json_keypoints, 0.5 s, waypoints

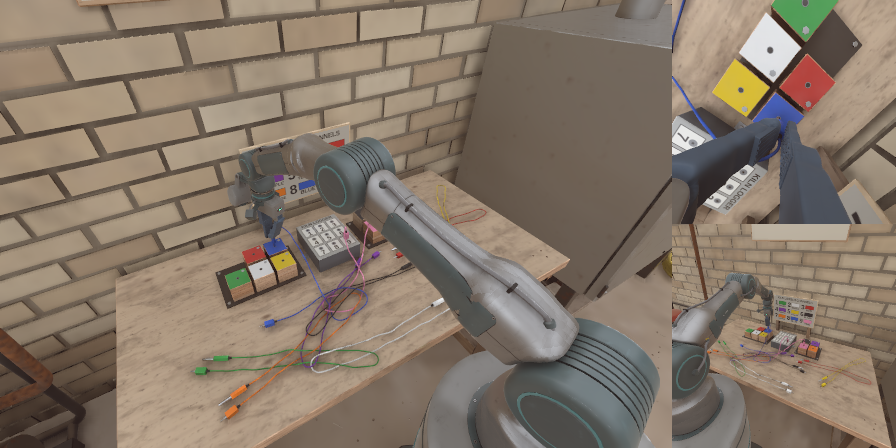R 785 116 115, 5 1 -100, 94 34 5, 7. Base. Camera 45 324 760, 66 -40 -64, -54 -84 -3
{"arm": {"points": [778.7, 114.9, 234.5, 772.3, 111.9, 113.9, 797.3, 120.9, 115.3]}, "base": [0.0, 0.0, 0.000]}

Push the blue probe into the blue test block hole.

{"arm": {"points": [773.6, 114.6, 204.5, 769.8, 111.7, 84.2, 788.8, 118.6, 85.1]}, "base": [0.6, -0.9, 0.000]}
